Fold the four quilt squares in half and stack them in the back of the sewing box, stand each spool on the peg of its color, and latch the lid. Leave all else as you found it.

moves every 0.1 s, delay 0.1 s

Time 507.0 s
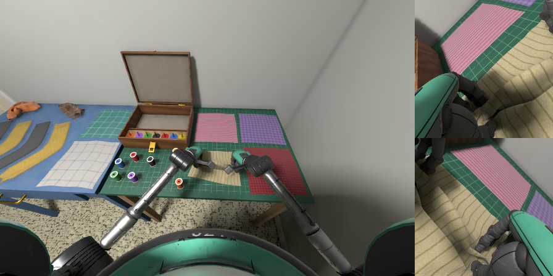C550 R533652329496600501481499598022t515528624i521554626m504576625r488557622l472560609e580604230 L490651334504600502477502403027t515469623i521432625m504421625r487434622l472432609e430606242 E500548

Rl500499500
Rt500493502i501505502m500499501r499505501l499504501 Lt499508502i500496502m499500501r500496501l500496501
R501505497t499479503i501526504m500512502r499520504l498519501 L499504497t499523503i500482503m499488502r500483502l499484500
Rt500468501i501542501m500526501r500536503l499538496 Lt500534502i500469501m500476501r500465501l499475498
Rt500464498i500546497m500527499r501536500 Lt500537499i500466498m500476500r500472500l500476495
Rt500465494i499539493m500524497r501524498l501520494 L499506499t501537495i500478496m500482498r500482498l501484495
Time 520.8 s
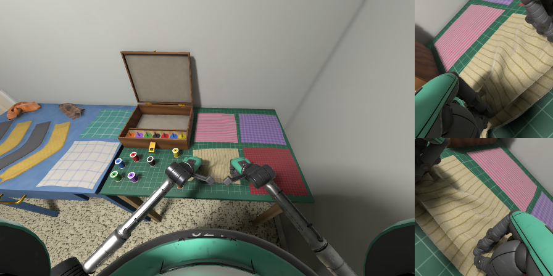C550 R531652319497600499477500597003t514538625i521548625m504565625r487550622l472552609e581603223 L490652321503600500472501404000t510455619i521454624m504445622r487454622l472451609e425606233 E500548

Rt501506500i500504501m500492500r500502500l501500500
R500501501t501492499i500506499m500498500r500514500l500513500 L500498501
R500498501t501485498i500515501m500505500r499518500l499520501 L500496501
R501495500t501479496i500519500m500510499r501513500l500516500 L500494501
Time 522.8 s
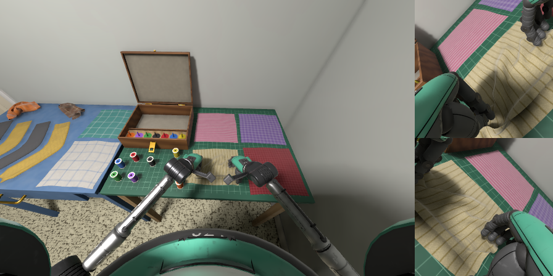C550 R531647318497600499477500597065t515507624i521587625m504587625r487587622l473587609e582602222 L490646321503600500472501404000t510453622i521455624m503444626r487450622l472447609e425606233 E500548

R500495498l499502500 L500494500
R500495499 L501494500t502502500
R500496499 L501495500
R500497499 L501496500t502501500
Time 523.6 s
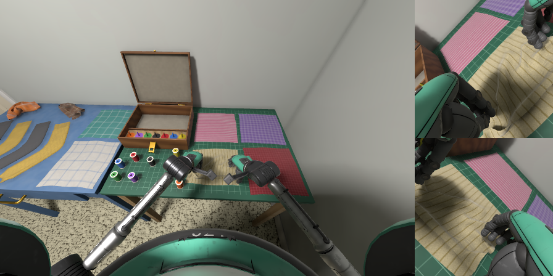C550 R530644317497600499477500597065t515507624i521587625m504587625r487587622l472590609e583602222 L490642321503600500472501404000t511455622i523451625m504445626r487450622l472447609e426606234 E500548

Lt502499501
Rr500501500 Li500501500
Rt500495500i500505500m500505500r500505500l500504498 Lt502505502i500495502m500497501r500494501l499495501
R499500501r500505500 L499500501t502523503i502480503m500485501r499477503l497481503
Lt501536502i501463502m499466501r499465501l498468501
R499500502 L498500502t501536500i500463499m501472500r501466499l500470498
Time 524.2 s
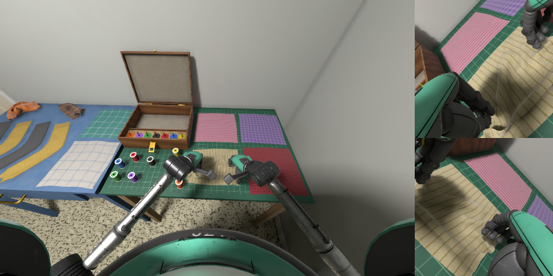C550 R530644317497600499477500597073t515503624i521591625m504591625r487591622l473590609e582602222 L490642321503600500472501404015t513468625i523441628m503436627r486435624l469434612e426606234 E500548

R499500502 L498500502m501484499r501480497l503480496
R499500502 L497500502t501511499i498490497m501491498r501491498l503490497
R499500503 L497501502i499496498l502495498
R498501503500499500500 L498501503499500500500t501501500i498498499
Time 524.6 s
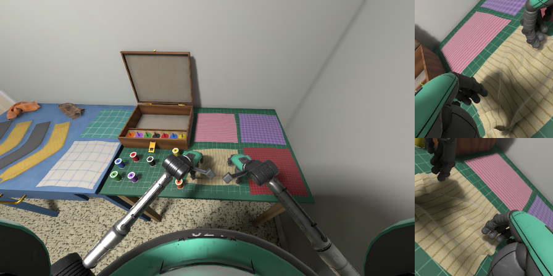C550 R530644318497600499477500597074t515502624i521591625m504592625r487592622l473590609e582603223 L489642322503600500472501404071t514497624i523410626m504412626r487409622l472409609e425606234 E500548

R498501502 L498501503m500499500
R499501502 L498501502t501500500
R499501502 L498501502
R498501502 L499501502
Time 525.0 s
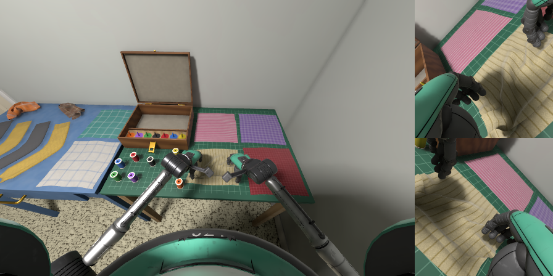C550 R529645319497600499476500597074t515502624i521591625m504592625r487592622l473590609e581603224 L488643323503600499472500404075t515498624i521408625m504408625r487408622l472406608e425605235 E500548

R498501502 L499502502
R499501502 L499502502
R499500502 L499501502
R498501502 L499501502
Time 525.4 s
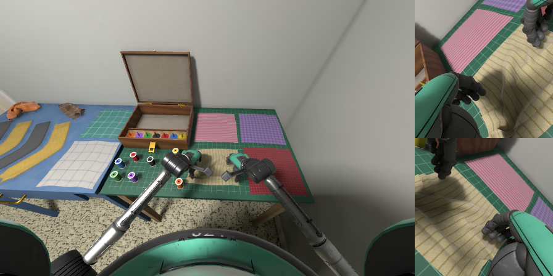C550 R529645320497600499476500597074t515502624i521591625m504592625r487592622l473590609e581603225 L488644324503600499472500404075t515498624i521408625m504408625r487408622l472406608e425605236 E500548

R498501502 L499502502
R499501502 L499503501
R500502502 L499503501
R499502501 L499502501
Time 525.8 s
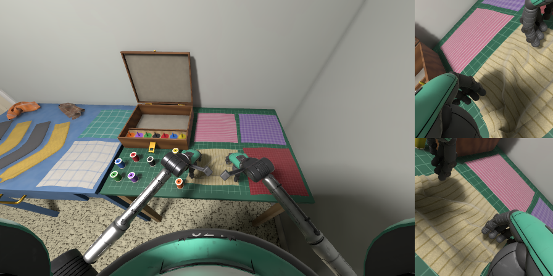C550 R528646321497600499476500597074t515502624i521591625m504592625r487592622l473590609e580604226 L487645325503600499472500404075t515498624i521408625m504408625r487408622l472406608e425605236 E500548

R499501501 L500501501
L500501501
hold
R500500500
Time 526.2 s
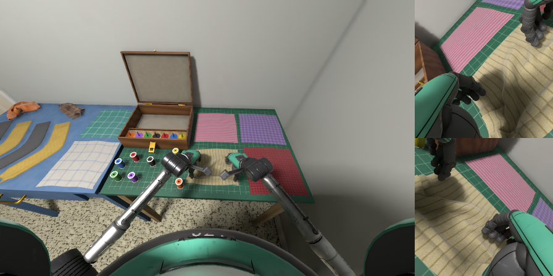C550 R528646321497600499476500597074t515502624i521591625m504592625r487592622l473590609e580604226 L487646325502600499472500404075t515498624i521408625m504408625r487408622l472406608e425605236 E500548

hold
hold
R500502500 L500502500
R500505500 L500505500
R500506500 L500507500
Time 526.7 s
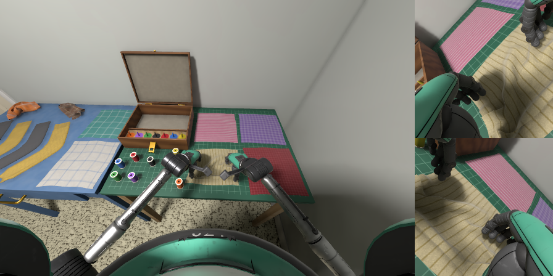C550 R528648321497600499476500597074t515502624i521591625m504592625r487592622l473590609e580604226 L487647325503600499472500404075t515498624i521408625m504408625r487408622l472406608e425605236 E500548

R500506500 L499506500
R500505500 L499506500
R500505500 L500506500
R500505500 L500506500
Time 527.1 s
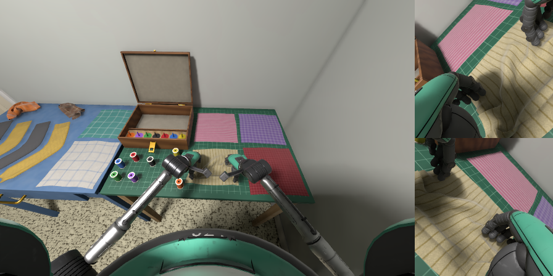C550 R528650322497600499476500597074t515502624i521591625m504592625r487592622l473590609e579604226 L487649325502600499472500404075t515498624i521408625m504408625r487408622l472406608e425605236 E500548

R500505500 L500505500
R500503499 L500503500
R500501499
hold
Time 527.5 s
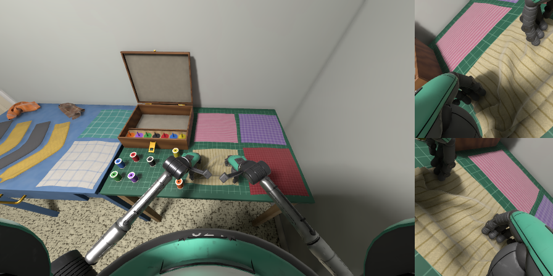C550 R528652321497600499476500597074t515502624i521591625m504592625r487592622l473590609e579604226 L487651325502600499472500404075t515498624i521408625m504408625r487408622l472406608e425606236 E500548

hold
L500500500
R500501500 L500501500
R500502500
L500502499
R500502500
hold
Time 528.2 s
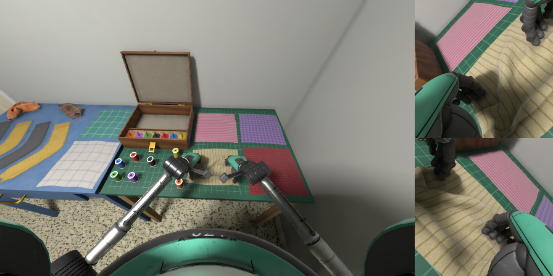C550 R528652322497600499476500597074t515502624i521591625m504592625r487592622l473590609e579604226 L487651325503600500472501404075t515498624i521408625m504408625r487408622l472406608e425606235 E500548

hold
hold
L500502500
Rm501501500
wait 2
Rt500508500i500494500m500494500r500495500l500495500 Lt500494500i500505500m500506500r500506500l500510502
Rt500513500i500488500m500489500r500489500l500489500 Lt500489500i500511500m500511500r500511500l500514502
R500502500499500500500t500514500i500487500m500488500r500488500 Lt500488500i500512500m500512500r500512500l500507501
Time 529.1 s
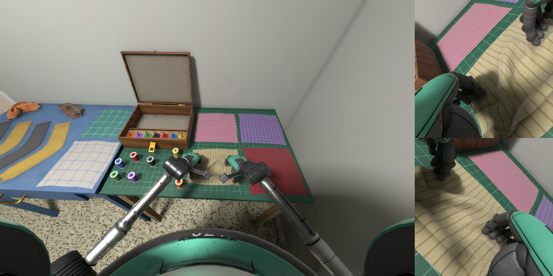C550 R528652322497600500476500597069t515505624i521588625m504591625r487589622l473587609e579604226 L487651326503600500472501404070t515495624i521411625m504409625r487411622l472413609e425606235 E500548

Rt500506500i500495500m500488500r500494500l499496500 Lt500490500i500510500m500512500r500505500l500504500
Rt500504500i500496500m500495500r500495500l499499500 Lt500497500i500505500m500505500r500505500l500502500
R500501499t500504500m500495500 Lt500497500m500505500
Rm500495500 Lt500498500m500505500
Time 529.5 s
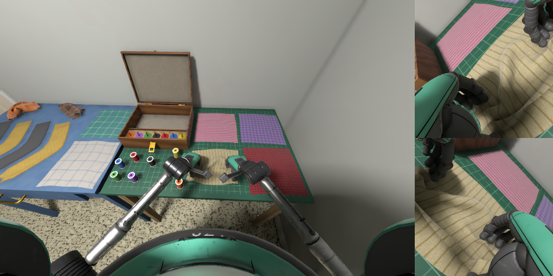C550 R528652322497600499476500597053t515512624i521578625m504582625r487579622l472579609e579604226 L487651326503600500472501404050t515486624i521422625m504418625r487421622l472420610e425606235 E500548

R500502500t500501500m500499500r500497500l500499500
Rt501514498i500492499m500496499r500496500l500496500 Lt500499500i500501500m500501500r500502500l500502500
Rt502527495i500486498m500493499r500496500 Lt501487498i500508499m500504499r500504500l500504500
Rt502531493i500484497m500491499r500497500l500497500 Lt502475495i500514498m500507499r500504500
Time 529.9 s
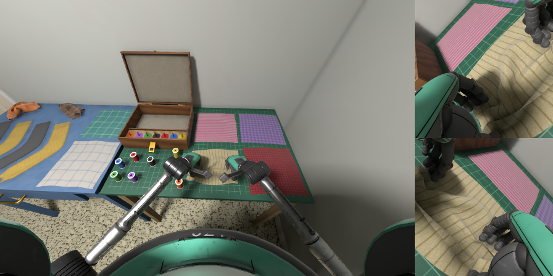C550 R528652322497600499476500597034t516525623i521570624m504578624r488574622l472576609e579604226 L487651326503600500472501404045t515482624i521425625m504419625r487424622l472422610e425606235 E500548

Rt501517496i500490498m500491499r500495500l500495500 Lt502475494i500514497m500509499r500504500l500504500
R500501499t500501501i500496500m500493500r500492500l501493500 Lt500489498i500508499m500508500r500505500l500505500
Rt499493503m500495500r500492500l501492500 L499502499t499501501m500506500r500507500l500507500
Rt499491504i500501502m500497501r500494500l500494500 Lt499507503i500500501r500507500l500506500
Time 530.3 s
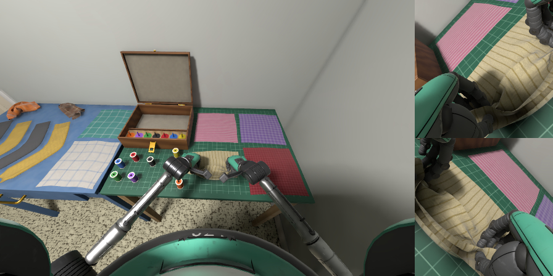C550 R528652322497600499476500597012t516539621i521561623m504570624r488566622l473569609e579604226 L487651325503600500472501404015t516461621i521437624m504426625r487430622l472429610e425606235 E500548

Rt499493502r500496500l500495500 Lt499507502i500499501m500504500r500505500l500505500
R500502499t499495502m500497501r500497500 Lt499506502r500503500
Rt500497501r500497500l500497500 Lt500505501r500502500l500502500
R500502499t500497501 Lt500504501i500499500
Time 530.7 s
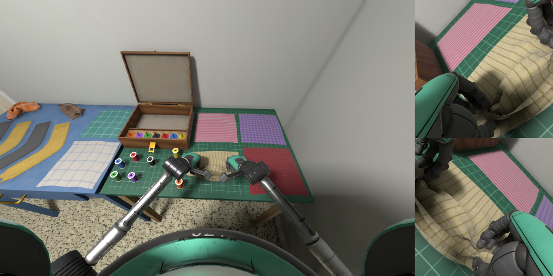C550 R528652322497600500476500597019t515531623i521562625m504569625r488562622l472564609e579604226 L487651326503600500472501404022t515469623i521436624m504427625r488436622l472433610e425606235 E500548

Rm500497500r500498500 Li500499501l501501500
Rl500499500 Lt500502501
R500502499 Li500499500
Rt500498500i500501500 Lt500501500r500501500l500501500
Lt500501500
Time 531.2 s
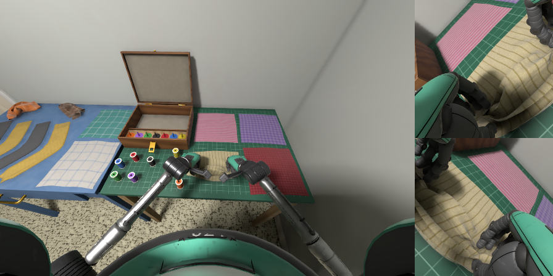C550 R528652322497600500476500597021t515529624i521562625m504569625r488560622l472562609e579604226 L487651325503600500472501404024t515471624i521435625m504429625r488437622l473435610e425606235 E500548

L500502499
hold
Li500500501
hold
R500501498t500504500i500498500m500497500 Lt500497499i500502500m500502500
Rt500506499i500497499m500496499 Lt500495499i500503499m500503500
L500501499m500502500
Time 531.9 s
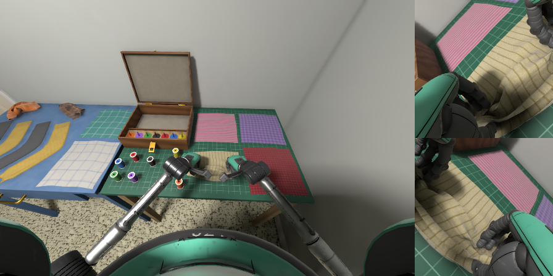C550 R528652322497600499476500597018t515531624i521561625m504568625r488560622l472562609e579604226 L487651325503600500472501404021t515469623i521436625m504431625r488437622l473435610e425606235 E500548

Rt500504499i500498499r500499500l500499500 Lt500497500
R500500500i500499500 Lt500498500m500502500r500501500l500501500
Li500501500
Rm500498500 Lt500499500l500502500
Ri500499500 Lt500499500i500502500m500503500r500501500
Rm500498500
L499500499t500499500r500501500
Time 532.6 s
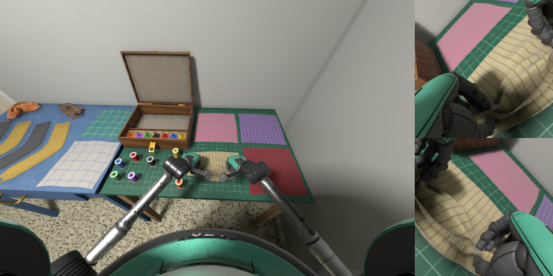C550 R528652321497600499476500597012t515535623i521559624m504566625r488559622l472561609e579604226 L487651325503600500472500404015t516466623i521439624m504431625r488439622l472437610e425606235 E500548

Rt500501500r500499500l500499500 Lt500498500i500501500m500503500r500501500l500501500
Ri500499500 Li500501500r500502500
R500501500 L500501500m500503500l500501500
Rt500501500m500498500 Lt500498500i500502500r500502500l500502500
L500500500
Ri500499500r500499500 Lm500503500
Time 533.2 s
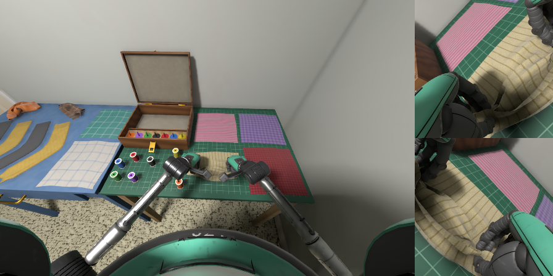C550 R528652322497600499476500597011t515535623i521558624m504564625r488558622l472560609e579604226 L487651325503600500472500404011t516463623i521441624m504434625r488441622l472439610e425606235 E500548

Rl500499500 Lt500498499i500502499m500503499r500501500l500501500
R501500499t500502500 L500501500r500502500l500501500
Ri500499500m500498500 Li500502500
Ri500498500r500499500 Lm500502500
R500501500m500498500l500499500 Ll500501500
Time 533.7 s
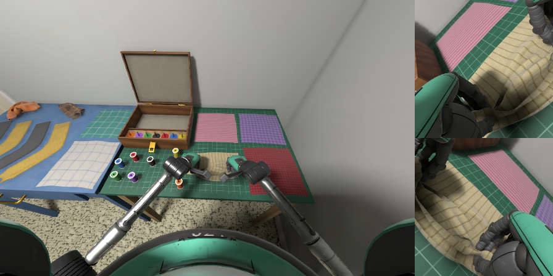C550 R528652322497600499476500597009t515536623i521557625m504563625r488557622l472559609e579604226 L487651325503600499472500404007t516462622i521444624m504437625r488444622l472441610e425606235 E500548

Rt500502500r500498500
Ri500498500m500498500l500498500
Ri500497499
Rt500503499m500497499r500499500
R500501499l501499500
hold
Ri500498500m500498500 L500500499
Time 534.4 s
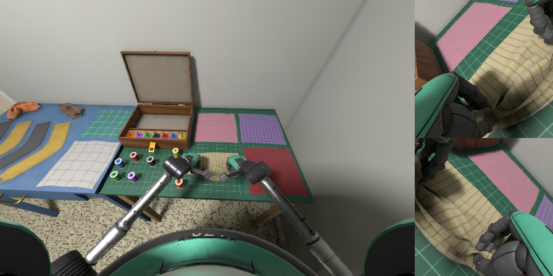C550 R528652321497600499476500597005t515538623i521556624m504561625r488555622l472557609e579604226 L487651325503600499472500404007t516462622i521444624m504437625r488444622l472442610e425606235 E500548

R500500500
hold
Rt500502500r500499500l500499500
hold
R500499500i500498500m500498500 L500499500
R500498500i500497499r500499500 L500497500
R500496500t500502499l500499500 L500495500t500498500
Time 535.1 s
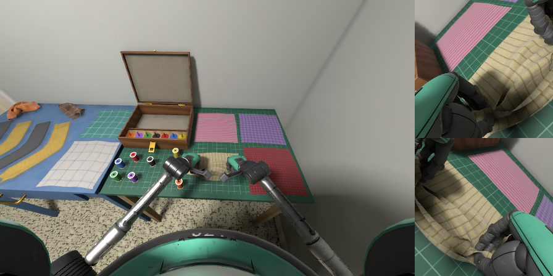C550 R528652321497600499476500597003t515539623i521555625m504560625r488554622l473555609e579604226 L487651325502600499472500404006t516462622i521444625m504437625r488444622l472442610e425606235 E500548

R500493500t500503499i500497499m500498499r500498500 L500493501
R500491501 L500491501i500501500
R500491501500501500500 L500490501i500502500m500501500r500501500l500501500
R500490501 L500490501
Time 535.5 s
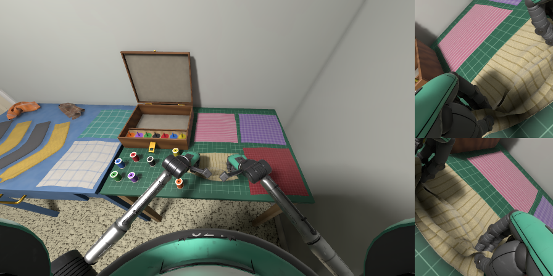C550 R528649322497600499476500597001t515540623i521554625m504558624r488552622l473554609e579604226 L487648325502600499472500404005t516461623i521444625m504438625r488444622l472442610e425605236 E500548

R501490502 L501490501t500499500
R501490502 L500490501m500501500r500501500l500501500
R500490503 L500490502t500498500
R500490503 L500491502i500502500r500501500
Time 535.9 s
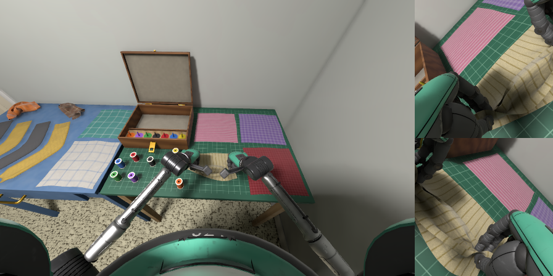C550 R528645322497600499477500597001t515540623i521554625m504558624r488552622l473554609e579604227 L487644326503600499472500404003t516460623i521445625m504439625r488445622l472443610e425605237 E500548

R500491504 L500491503m500501500r500501500l501501500
R501491504 L500491504t500498499r500501500
R501491504 L500491504t500497499i500503499m500502500r500502500l500502500
R501491505 L500490504
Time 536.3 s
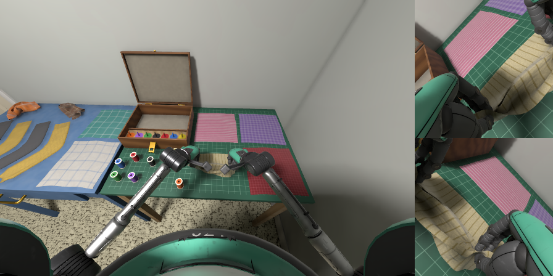C550 R528641324497600499477500597001t515540623i521554625m504558624r488552622l473554609e579604230 L487640327502600499472500404002t516460623i521445625m504440625r488446622l473444610e426605239 E500548

R501491506 L500490505
R500492506 L499492505
R500493505 L499493504
R501494504 L499495503
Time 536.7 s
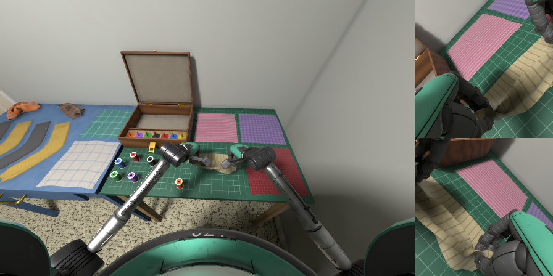C550 R528637326497600499477500597001t515540623i521554625m504558624r488552622l473554609e579604232 L487636329503600499472500404001t516460623i521445625m504441625r488447622l472445610e426605241 E500548

R501495503 L500496503
hold
R500499501
hold
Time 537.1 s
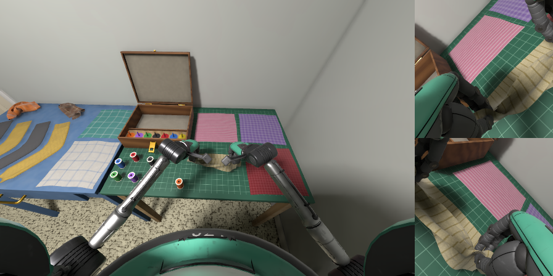C550 R529635328497600499477500597001t515540623i521554625m504558624r488552622l473554609e579604233 L487635330502600499472500404001t516460623i521445625m504441625r488447622l472445610e426605242 E500548

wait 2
R500501498 L500501498
R501503496 L500503496
R502505494 L501505494
R502507493 L502507493
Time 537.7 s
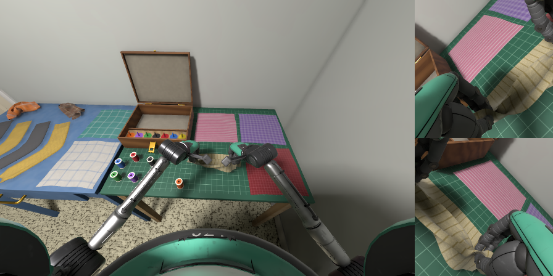C550 R529636327497600499477500597001t515540623i521554625m504558624r488552622l473554609e580604232 L487636329503600499472500404001t516460623i521445625m504441625r488447622l472445610e426605241 E500548

R503509491 L502509491
R503510489 L502510490
R502511489 L502511489
R502511489499499500500 L502510489
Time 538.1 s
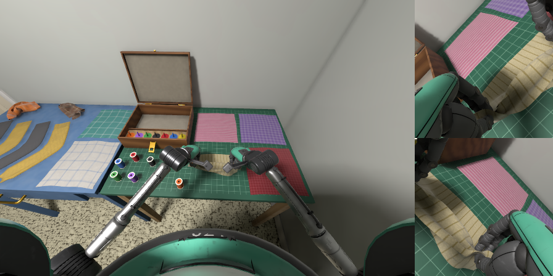C550 R530640322497600499477500597001t515540623i521554625m504558624r488552622l473554609e581603227 L488640325502600499472500404001t516460623i521445625m504441625r488447622l472445610e425605237 E500548

R502510490 L502510490
R502511489 L502511490
R502511489 L502511489
R502510489 L502510490
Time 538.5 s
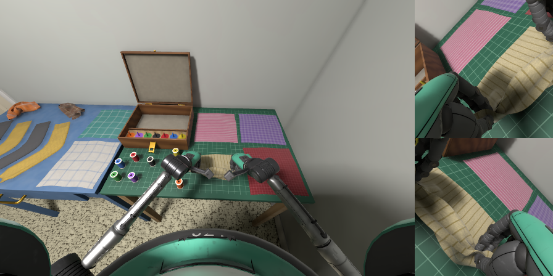C550 R531645318497600498476501597001t515540623i521554625m504558624r488552622l473554609e582603223 L488644321502600499472500404001t516460623i521445625m504441625r488447622l472445610e425606233 E500548

R502509491 L502510491
R501508492 L501509492
R501507494 L500506494
R500504496 L500504496
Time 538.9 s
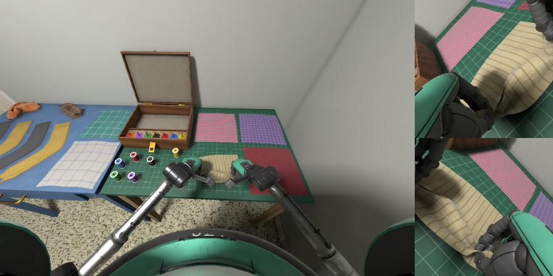C550 R531649314497600498476501597001t515540623i521554625m504558624r488552622l473554609e583601219 L489649317503600499472500404001t516460623i521445625m504441625r488447622l472445610e424606229 E500548

R500502498
hold
L500500500
hold
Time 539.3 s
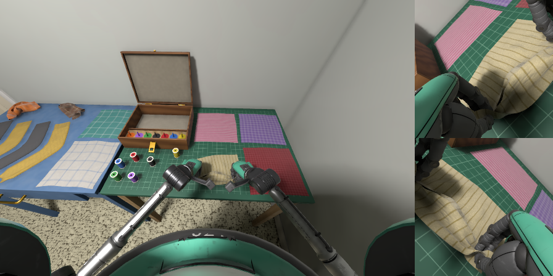C550 R532650313497600498476501597001t515540623i521554625m504558624r488552622l473554609e583601218 L489649316503600499472500404001t516460623i521445625m504441625r488447622l472445610e424605229 E500548

hold
Rt500501500i500499500m500501500r500502500l500501500 Lt500498500i500502499m500499500r500499500l500499500
Rt500492501i500508501m500508501r500509501l498510502 Lt499507501i500493501m500492501r499490501l499492501
Rt500480502i500519501m500515501r500520501l498520501 Lt499520502i500482501m500485501r500482501l499484501
Rt500476501i500519500m500515500r500522500l499522500 Lt499525501i500481500m500486500r500479500l499477500
Ri500517500m500514500r500515499l501516499 Li500483500m500487500l501482499
Rt500491500m500509500r500510499l502509499 Lr500490499
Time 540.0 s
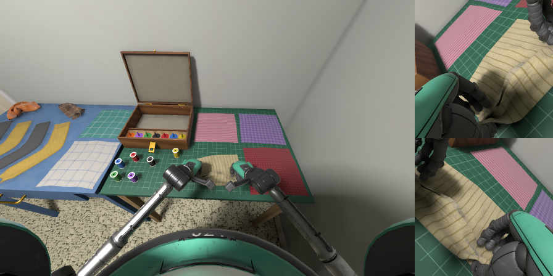C550 R532650313497600498476501597032t515523624i521570626m504571625r487570623l471572610e583601218 L489649316503600499472500404032t515476625i521431626m504428625r487431622l471430611e424606229 E500548

Rm500507500 Li500495500r500494500l502495499
Rm500502500
hold
Rm500499500
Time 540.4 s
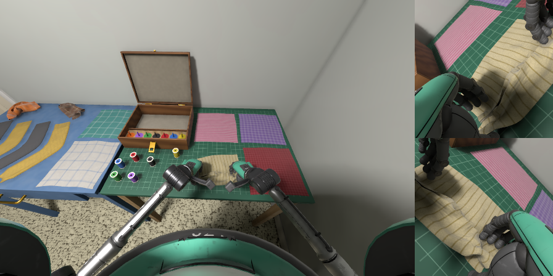C550 R532650313497600498476501597050t515514624i521579626m504580625r487580622l473581609e583601218 L489649316503600499472500404050t514486624i521421626m504421625r487420622l473418609e424606229 E500548

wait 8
R500498500 L500498500
R500494500 L500494500
R500490500 L500490500
R500488500 L500488500
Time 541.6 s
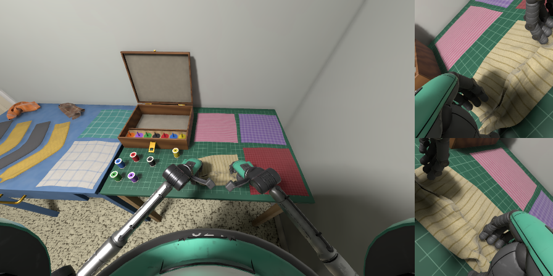C550 R532648313497600498476501597050t515514624i521579626m504580625r487580622l473581609e584601218 L489647316503600499472500404050t514486624i521421626m504421625r487420622l473418609e424605229 E500548

R500488500 L500488500
R500488500 L500488500
R500489500 L500488500
R500488500 L500488500
